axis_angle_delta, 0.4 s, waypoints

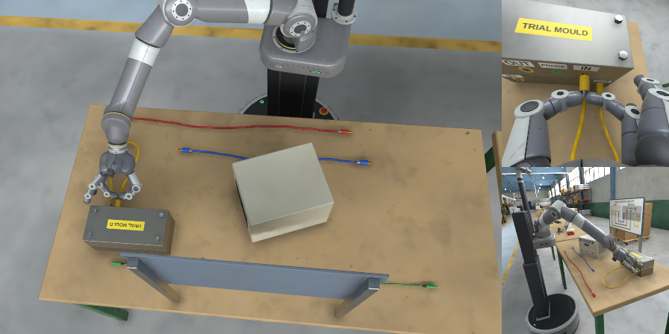R 679 -489 942, 66 0 -75, 10 -99 9, 3, tips 0 -16 159, 30 94 177, 0 11 161, -30 94 176. Base. Camera 1115 98 2408, -39 -11 -91, -19 98 -3

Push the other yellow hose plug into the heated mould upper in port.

position: 1.2 0.5 0.1; rotation: 0.32 -0.87 -0.38 0.1; gripper: 0.0; thumb: 0.0 1.6 -1.0; index: 0.0 0.0 0.0; middle: 0.0 -2.6 -1.8; ring: 0.0 0.0 0.0
base: 0.0 0.0 0.0
